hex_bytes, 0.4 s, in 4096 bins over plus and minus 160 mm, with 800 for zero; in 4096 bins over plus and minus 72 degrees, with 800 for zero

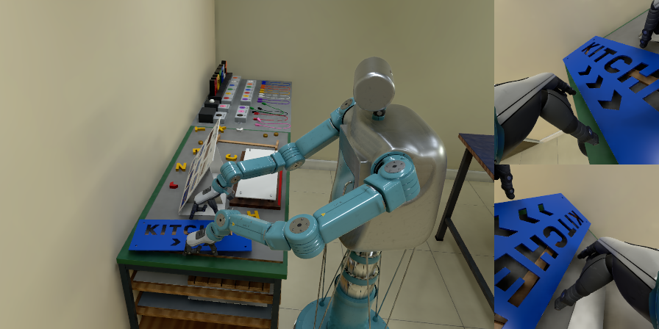R -147 959 1227, 0 100 -2, -100 0 -1, 67, tips 15 -9 124, 15 102 125, 6 44 74. L -146 959 1022, 0 98 19, 100 0 2, 65, tips 15 9 124, 15 -99 126, 7 -43 74. Base. Camera 1820, 1 50 86, 100 -2 0

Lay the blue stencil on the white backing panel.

8838AA8038008008004E780080080080080080080080080087B75181A800800800538800800800800800800800800800800800800
